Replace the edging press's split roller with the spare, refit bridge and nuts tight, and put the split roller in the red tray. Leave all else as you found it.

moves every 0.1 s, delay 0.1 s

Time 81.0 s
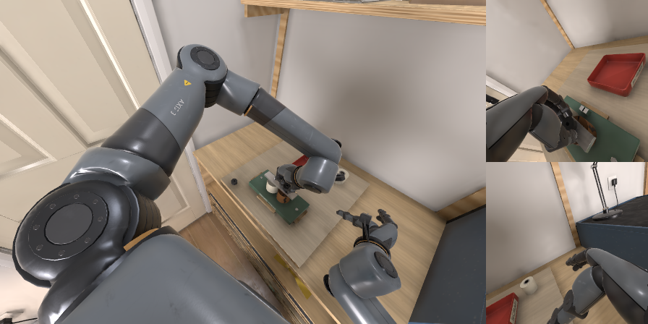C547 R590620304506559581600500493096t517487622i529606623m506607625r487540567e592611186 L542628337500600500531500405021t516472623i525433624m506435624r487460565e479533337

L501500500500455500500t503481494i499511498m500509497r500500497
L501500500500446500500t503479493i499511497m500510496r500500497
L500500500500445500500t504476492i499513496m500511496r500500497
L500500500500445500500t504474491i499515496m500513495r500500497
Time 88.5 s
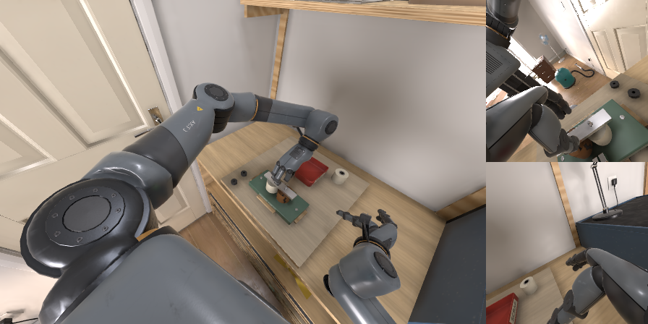C547 R590621304506559581600500493096t517487622i529606623m506607625r487540567e592611186 L538620343497600498578504563043t517483623i526424625m506424624r487460567e481551338

hold
L499510499t500497500i500503500m500503500
L499519499i500502500m500501500
L499522500t501491499i500505499m500504499r500500498
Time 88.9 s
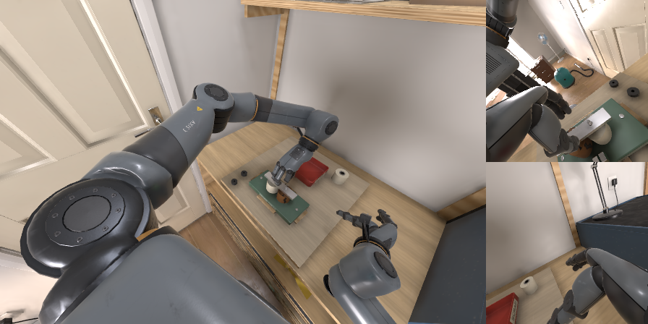C547 R590621304506559581600500493096t517487622i529606623m506607625r487540567e592611186 L538622343498600498578503562042t517483623i526424625m506424624r487460567e481551338

L500519501t500499500i500502500m500501500r500501500
L500517500i500499500r500500501
L500515499i500498501r500500501
L500508500500500500500i500499500
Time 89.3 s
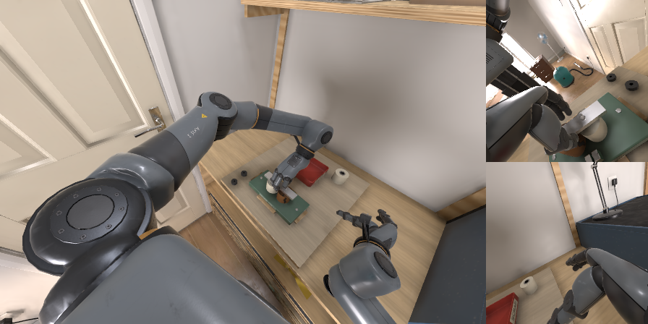C547 R590621304506559581600500493096t517487622i529606623m506607625r487540567e592611186 L538631343497600498578503563035t517479623i526427625m506427624r487460567e483556337

L500502500
L499500500
hold
Lt500498500i500503500m500502500
Lt500495500i500505500m500505500
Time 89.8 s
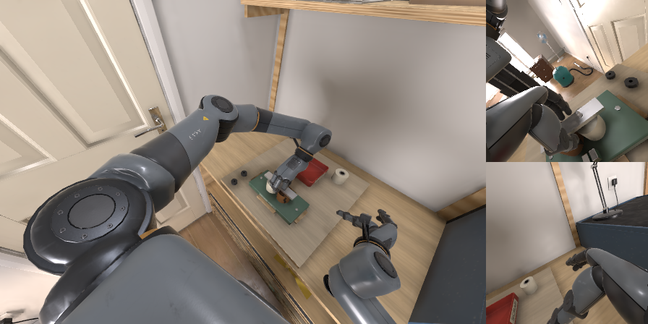C547 R590621304506559581600500493096t517487622i529606623m506607625r487540567e592611186 L537633343497600498578503563037t517480623i526426625m506426624r487460567e483557337

hold
Lt500496500i500505500m500505500
Lt500497500i500505500m500505500
Lt500497500i500505500m500505500
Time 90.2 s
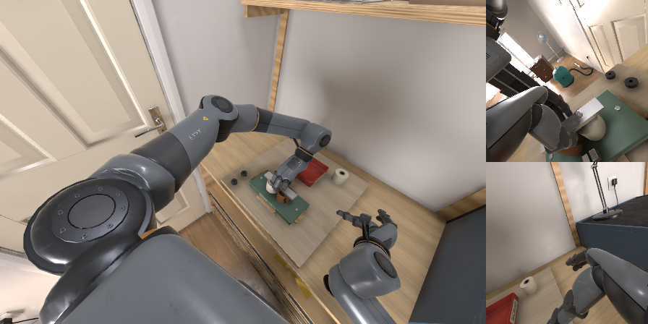C547 R590621304506559581600500493096t517487622i529606623m506607625r487540567e592611186 L537633343497600498578503563027t517475623i525432625m506432624r487460567e483557337

Li500502499m500501499
Lt501486497i500506498m500505498r500500498
Lt502477493i499510497m500509496r500500497
Lt503475492i499511497m500511496r500500497
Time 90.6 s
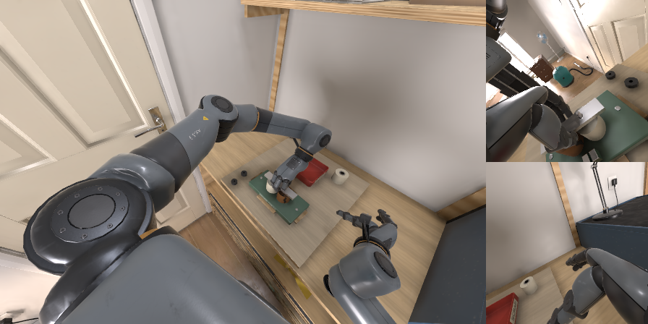C547 R590621304506559581600500493096t517487622i529606623m506607625r487540567e592611186 L537633343497600498578503563024t517475624i525434624m506434624r487460566e483557337

Lt503475491i499513496m500512495r500500497
L500499499t503476492i499514496m500513495r500500497
L500495500r500500497
L500491500r500500497
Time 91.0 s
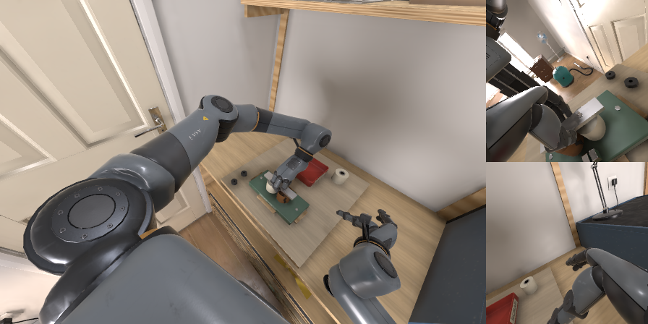C547 R590621304506559581600500493096t517487622i529606623m506607625r487540567e592611186 L537633343497600498578503563022t516473623i525434624m506434624r487460562e483557337

L500488500
L500486500r500499497
L500485500
L500487500
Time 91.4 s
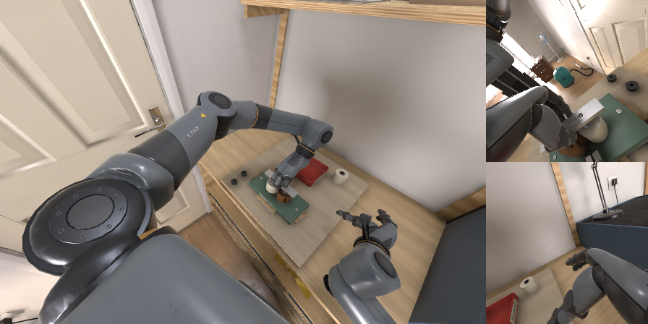C547 R590621304506559581600500493096t517487622i529606623m506607625r487540567e592611186 L537628343497600498578503563022t516473623i525434625m506434624r487459559e482555338

L500492500t503475492r500499499
hold
hold
hold
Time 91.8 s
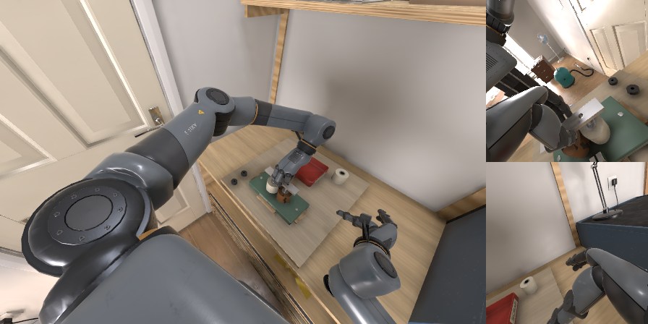C547 R590621304506559581600500493096t517487622i529606623m506607625r487540567e592611186 L537625343497600498578503562022t516473623i525434625m506434624r487458557e482553338

Rt500505501i500496501m500495500 L498492504
R498500501 L494484510
R491501504499498500500t500507502i500496501m500495500 L486486523
R481503509498496500500t500506501i499495500m500495500e498505512 L478492534
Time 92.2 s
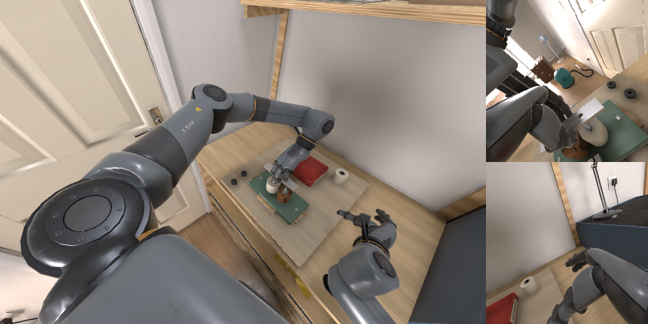C547 R589621305506559581600500493095t517491623i529602625m506603625r487540567e592611186 L536621346498600498578503562022t516473623i525434625m506434624r487458557e480551339

R470505515497494500500m500495500e496508520 L474495541
R463506519497493499500t500502500e493511525 L474496542
R460507521497492499500e490512528 L476496540
R459507521496491500500e489511529 L477495537
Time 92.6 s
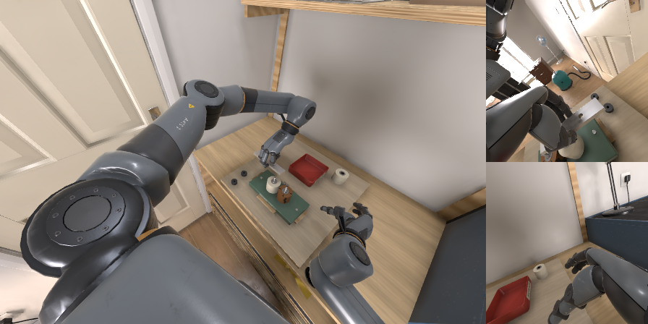C547 R576623311499562578600499502085t517496624i528597625m506598625r487540567e590614194 L525619364498600497578503563022t516473623i525434625m506434624r487458557e476549339

R458507521496491500500t500496499i500499500e488509530 L482495529
R458507521496491500500t500504501i500495501m500495500r500500499e487508530 L488497520
R460506520496491500500t500501500i500500501m500499500r500499500e487506528 L495499509
R464505518497492500500i500501500m500501500r500500501e487504525 L499500502
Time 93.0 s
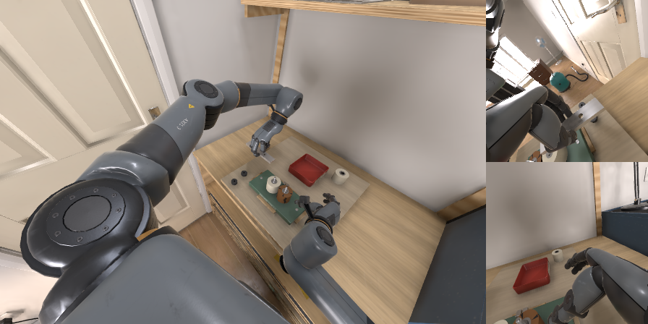C547 R557627320489567573599499516082t517497624i528595625m506595625r487540566e585618208 L518617375498600497578503563022t516473623i525434625m506434624r487458557e475549340

R472504514498494500500r500500501e489503520
R480503509498496500500e493502514
R489501504 L500499500
hold
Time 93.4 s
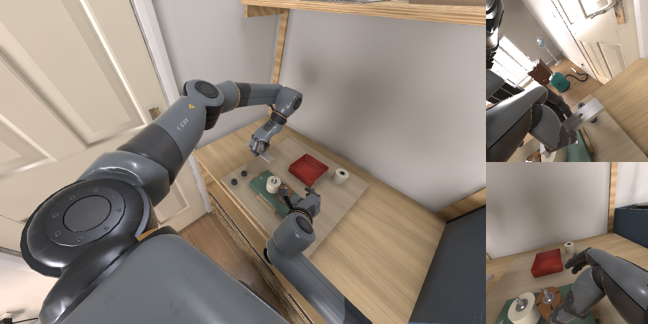C547 R546628326484569570597499523084t517497624i528597625m506597625r487540567e580620217 L518617375497600498578503562022t516473623i525434625m506434624r487458557e475550340

R500500500500499500500
L500499499
hold
R500502501t500501500i500497500m500497500
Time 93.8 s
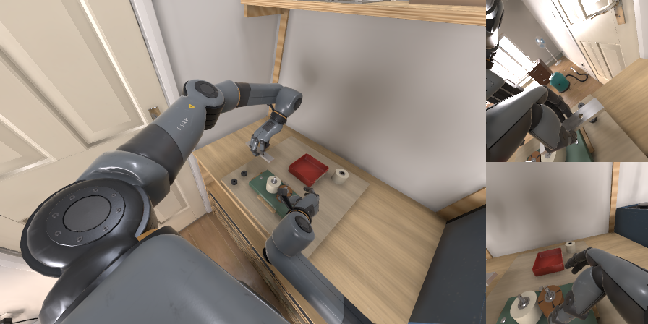C547 R545628326483570570597499524084t517497624i528597625m506597625r487540567e579620217 L518617375497600498578503562022t516473623i525434625m506434624r487458557e475549340

R497510506t500504500i500495500m500495500
R493518512m500495500
R492521517i500495500m500495500
R493521518500500501500t500503500i500495500m500495500
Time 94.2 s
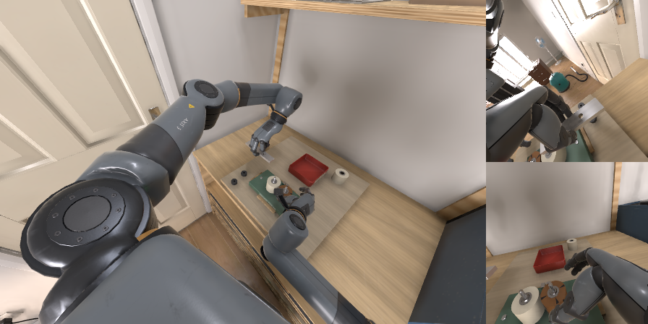C547 R543634330483570570597499524075t517500624i528592625m506592625r487540567e578620219 L518617375497600498578503562022t516473623i525434625m506434624r487458557e475549340

R495519516t500503500i500495500m500495500
R497515513i500495500m500495500e496498511
R498508508t500503500i500495500m500495500
Ri500495500m500495500
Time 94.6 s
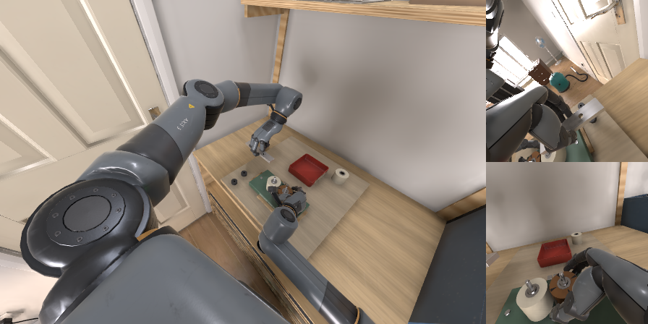C547 R541641336483569570597500524066t517503624i527586625m506586625r487540567e575621224 L518617375497600498578503562022t516473623i525434625m506434624r487458557e475549340

Rt499503500i500495500m500495500
Ri500495500m500495500
Rt500503500i500495500m500495500
Ri500495500m500495500
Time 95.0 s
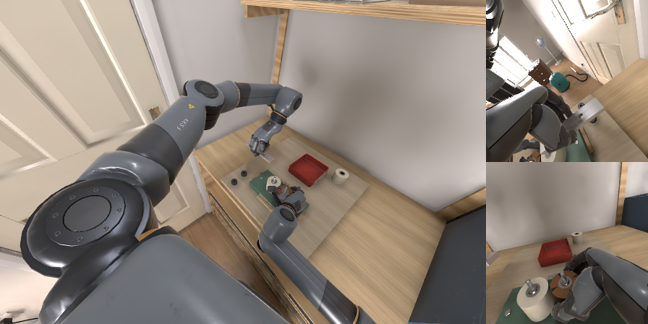C547 R541642337483569570597500524057t517506624i527579625m506580625r487540567e575620224 L518617375497600498578503562022t516473623i525434625m506434624r487458557e475549340

Rt500503500i500495500m500501500
Rt500503500i500495500
Rt500504500i500501500
Rt500505499i500497499m500495499r500500499
Rt501518498i499490498m500489498r500500497
Rt502529495i499483497m500484496
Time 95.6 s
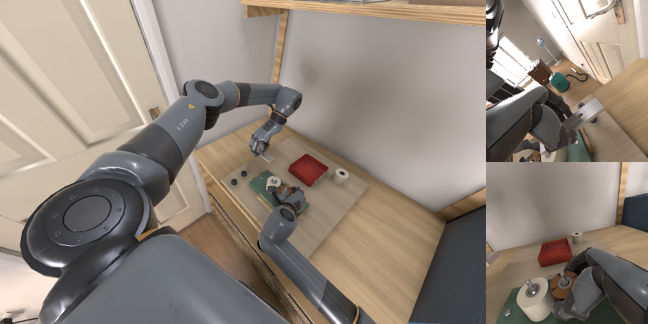C547 R541642337483569570597500524051t517510624i526576625m506579624r487540567e575620224 L518617375497600498578503562022t516473623i525434625m506434624r487458557e475549340

Rt502531494i499482496m500484495r500500497 Lt504475491m500512496r500499499
Rt503533493i498480496m500482495r500500497
R499498499r500500497
R499491499r500500497
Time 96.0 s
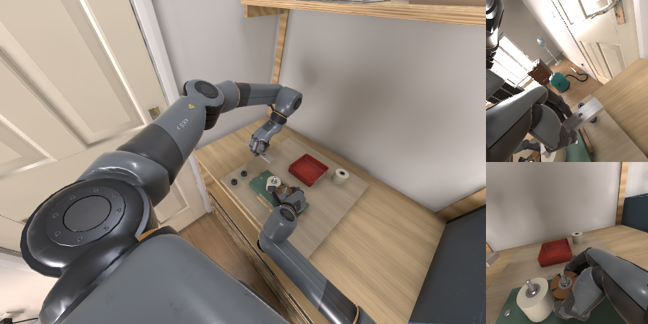C547 R541642337483569570597500524048t516512623i526574625m506577624r487540563e575620224 L518617375497600498578503562022t517473623i525434625m506434625r486457556e475549340

R499482499r500500497
R499470499
R499463499t504533493r500501497e501497509
R499460498e502496512
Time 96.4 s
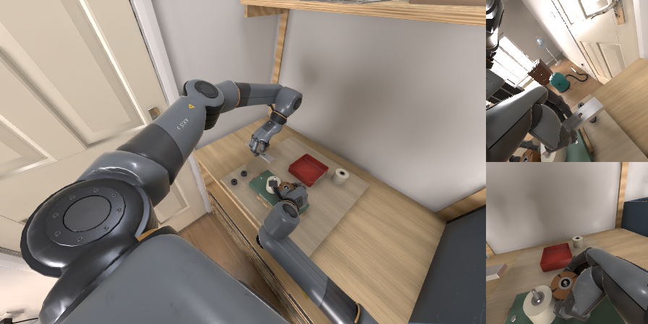C547 R541633337483570570597500524048t516512623i526574625m506577625r487540559e574620225 L518617375497600498578503562022t517473623i525434625m506434625r486457556e475549340

R501461500
R509466510500498500500t505533493r500501499
R518473522500496500500
R527485532500495500500e514487516
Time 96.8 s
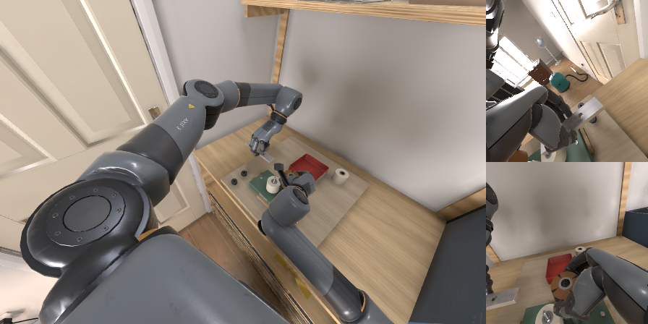C547 R544617340481569569597500526048t516512624i526574625m506577625r487542557e575618231 L518617375497600498578503562022t517473623i525434625m506434625r486457556e476549340

R533495539500494500500e518485515
R536499541501493500500e518484515
R536499541501493500500e516484515
R536499541500493499500e514482517
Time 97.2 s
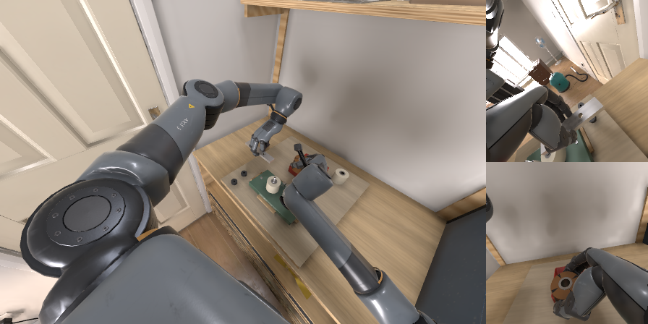C547 R557615357474569567594500535048t516512624i526574625m506577625r487542557e581612237 L518617375497600498578503562022t517473623i525434625m506434625r486457556e475549340

R535500541500493499500e512480519
R534504539501493500500e509481518
R533510536501494500500e505483517
R524523526500496500500e500491512
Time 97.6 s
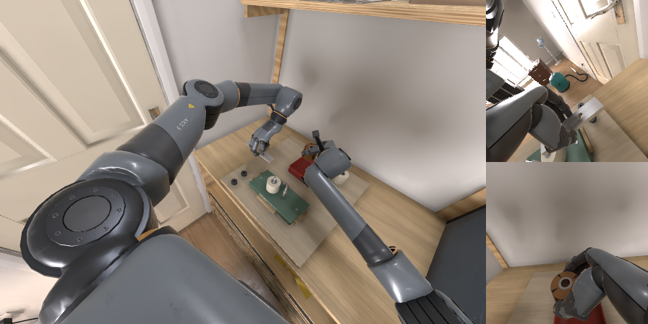C547 R572617374468569564589500545048t516512624i526574625m506577625r487542557e586604246 L518617375497600498578503562022t517473623i525434625m506434625r486457556e475549340

R514532515500497500500e495499506
R506532506e493504501
R502526501e494505499 L499499499500499500500
R500515499e496504499
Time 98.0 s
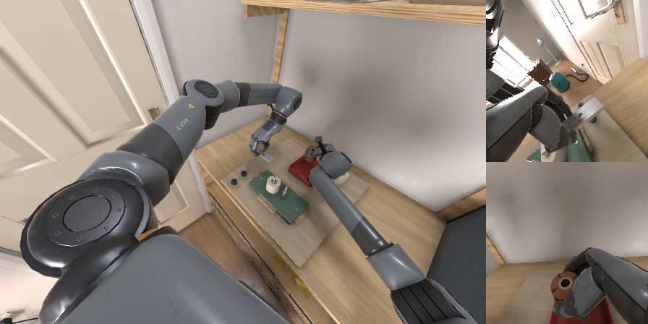C547 R577629381465569563587500548048t516512624i526574625m506577625r487542557e585602249 L518617375497600498578503563022t517473623i525434625m506434625r486457556e475549340

Re498501499
R500500499t506533493r500501500
hold
hold
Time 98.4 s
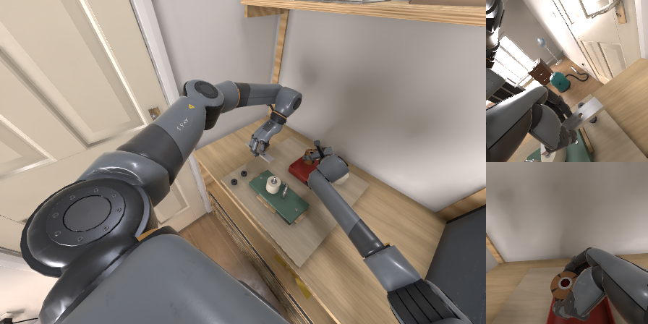C547 R577632381465569563588500548048t517511624i526574625m506577625r486542557e584603249 L518618375497600498577503563022t517473623i525434625m506434625r486457556e475550340

hold
R500499499
Lt502476492m500512495
R501498499
Rt503534493
